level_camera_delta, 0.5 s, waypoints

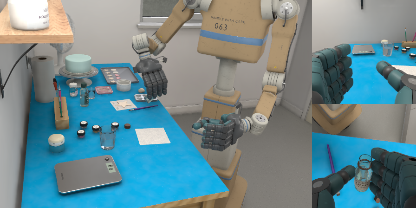R 35 611 1445, 32 91 -26, 36 -37 -86, 30, tips 0 -31 179, 43 25 183, 14 25 183, -14 25 183, -43 25 183. L 235 607 1068, -94 0 -34, -34 1 94, 53, tips 0 41 181, 43 -38 183, 14 -38 183, -14 -38 183, -43 -38 183. Camera 730, 3 42 91, 100 -7 0

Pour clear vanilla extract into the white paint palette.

R475525599516462513485t500520494i500490497m500488496r500490496l500490497 L500500500500500500500t500500500i500501500m500501500r500500500l500501500
